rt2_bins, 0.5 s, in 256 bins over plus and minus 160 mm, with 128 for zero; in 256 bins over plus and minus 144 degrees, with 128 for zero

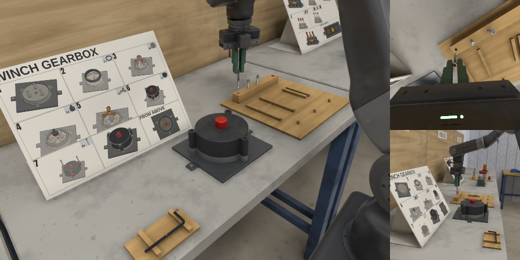R 586 -248 119, 0 0 -100, -52 -85 0, 9. Camera 85 465 464, 59 -59 -55, -73 -68 -6

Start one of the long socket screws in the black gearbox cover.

0 93 198 151 128 128 136 255
